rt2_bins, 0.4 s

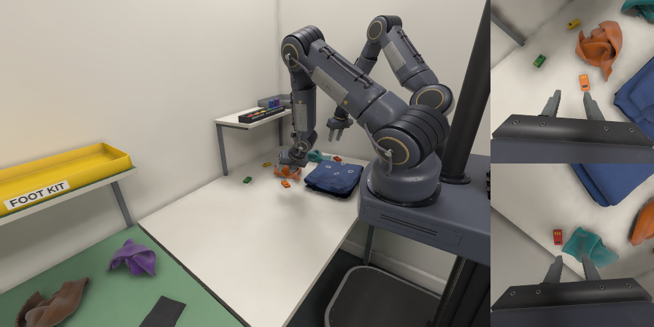R 458 -390 141, 23 -10 -97, 56 82 5, 37. L 500 29 114, 56 -23 -80, -67 -69 -27, 44. Base. Camera -5 784 563, 65 -65 -41, -73 -67 -9

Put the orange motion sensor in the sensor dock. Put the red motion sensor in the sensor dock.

0 124 110 94 134 147 113 170 126 112 102 100 150 162 154 128 128 128
